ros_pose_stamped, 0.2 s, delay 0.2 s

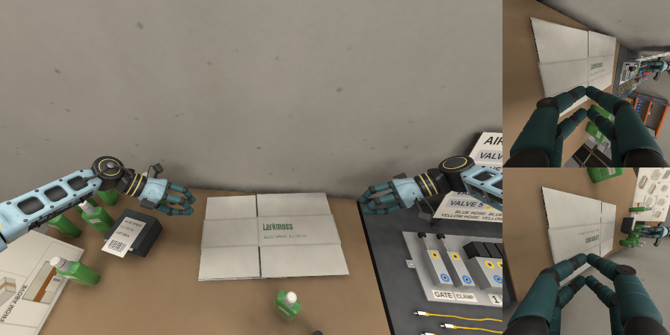R 484 -331 176, 0 76 -65, 0 65 76, 0, tips 19 -6 132, 19 8 132, -19 6 131, -19 -9 131. L 483 182 176, 0 -76 -64, 0 -64 76, 0, tips 18 6 132, 19 -8 132, -19 -6 132, -19 8 131. Base. Head 0 49. Camera 138 1 739, 65 0 -76, 0 -100 0
right_pose: {position: {x: 0.4839, y: -0.3307, z: 0.1763}, orientation: {x: 0.000, y: 0.907, z: 0.421, w: 0.001}}
right_gripper: {position: 0.0000}
right_thumb: {thumb_x: 0.0188, thumb_y: -0.0058, thumb_z: 0.1318}
right_index: {index_x: 0.0186, index_y: 0.0075, index_z: 0.1321}
right_middle: {middle_x: -0.0186, middle_y: 0.0056, middle_z: 0.1315}
right_ring: {ring_x: -0.0186, ring_y: -0.0085, ring_z: 0.1312}
left_pose: {position: {x: 0.4826, y: 0.1816, z: 0.1755}, orientation: {x: 0.907, y: 0.001, z: -0.001, w: 0.422}}
left_gripper: {position: 0.0000}
left_thumb: {thumb_x: 0.0185, thumb_y: 0.0057, thumb_z: 0.1319}
left_index: {index_x: 0.0186, index_y: -0.0076, index_z: 0.1322}
left_middle: {middle_x: -0.0186, middle_y: -0.0060, middle_z: 0.1316}
left_ring: {ring_x: -0.0186, ring_y: 0.0081, ring_z: 0.1314}
base: {forward: 0.0000, left: 0.0000, turn_left: 0.000}
head: {pan: 0.001, tilt: 0.850}

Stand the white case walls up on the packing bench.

right_pose: {position: {x: 0.4823, y: -0.3325, z: 0.1766}, orientation: {x: 0.000, y: 0.907, z: 0.422, w: 0.002}}
right_thumb: {thumb_x: 0.0188, thumb_y: -0.0008, thumb_z: 0.1298}
right_index: {index_x: 0.0186, index_y: -0.0005, index_z: 0.1291}
right_middle: {middle_x: -0.0186, middle_y: -0.0003, middle_z: 0.1295}
right_ring: {ring_x: -0.0186, ring_y: -0.0033, ring_z: 0.1294}
left_pose: {position: {x: 0.4813, y: 0.1799, z: 0.1766}, orientation: {x: 0.907, y: 0.001, z: 0.000, w: 0.421}}
left_thumb: {thumb_x: 0.0185, thumb_y: 0.0006, thumb_z: 0.1299}
left_index: {index_x: 0.0186, index_y: -0.0006, index_z: 0.1292}
left_middle: {middle_x: -0.0186, middle_y: -0.0009, middle_z: 0.1295}
left_ring: {ring_x: -0.0186, ring_y: 0.0037, ring_z: 0.1293}
base: {forward: -0.0163, left: -0.0054, turn_left: 0.029}
head: {pan: -0.001, tilt: 0.850}
